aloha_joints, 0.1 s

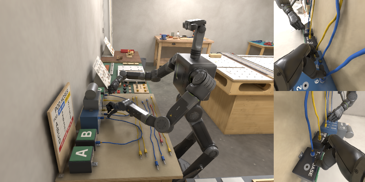R joints 27 41 -14 68 99 -58 -137, 584 -357 67, 82 7 -57, -10 100 -1, 12, tips 18 28 106, 17 66 107, 7 44 74, -10 40 66, -22 39 60. L joints 38 11 -51 78 36 -39 -62, 571 -49 38, 74 -1 -68, 1 100 0, 19, tips 19 -20 105, 18 -66 108, 6 -43 74, -10 -40 66, -21 -39 60. Torso joints 384. Base. Camera 483 1093 784, -10 -90 -43, -99 9 5
[0.656, 0.183, -0.889, 1.369, 0.620, -0.681, -1.085, 0.20, 0.019, -0.020, 0.105, 0.018, -0.066, 0.108, 0.006, -0.043, 0.074, -0.010, -0.040, 0.066, -0.021, -0.039, 0.060, 0.474, 0.722, -0.253, 1.183, 1.730, -1.007, -2.394, 0.13, 0.018, 0.028, 0.106, 0.017, 0.066, 0.107, 0.007, 0.044, 0.074, -0.010, 0.040, 0.066, -0.022, 0.039, 0.060, 0.384, 0.000, 0.000, 0.000]

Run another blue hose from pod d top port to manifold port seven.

[0.649, 0.183, -0.891, 1.364, 0.617, -0.670, -1.087, 0.19, 0.017, -0.020, 0.107, 0.018, -0.061, 0.108, 0.006, -0.043, 0.074, -0.010, -0.040, 0.066, -0.021, -0.039, 0.060, 0.474, 0.722, -0.253, 1.183, 1.730, -1.007, -2.395, 0.13, 0.018, 0.028, 0.106, 0.017, 0.066, 0.107, 0.007, 0.044, 0.074, -0.010, 0.040, 0.066, -0.021, 0.039, 0.060, 0.384, 0.000, 0.000, 0.000]
